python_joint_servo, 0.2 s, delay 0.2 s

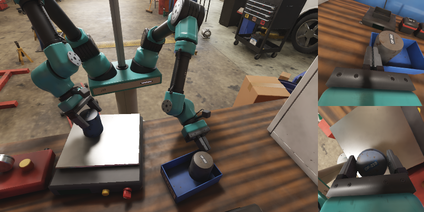R joints -1 24 113 19 23 109, 579 -229 974, 35 44 -83, 79 -61 0, 74. L joints -10 55 94 28 -47 145, 803 150 891, 95 7 -30, 8 -100 0, 2. Camera 1082 -161 1431, -69 29 -66, 36 93 3
right.servo_j([-0.024, 0.422, 1.978, 0.331, 0.399, 1.902])
right.gripper.move(0.074)
left.servo_j([-0.182, 0.965, 1.645, 0.485, -0.825, 2.534])
left.gripper.move(0.002)

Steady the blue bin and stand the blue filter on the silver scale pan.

right.servo_j([-0.024, 0.423, 1.978, 0.328, 0.400, 1.904])
right.gripper.move(0.094)
left.servo_j([-0.182, 0.967, 1.645, 0.488, -0.825, 2.534])
left.gripper.move(0.000)
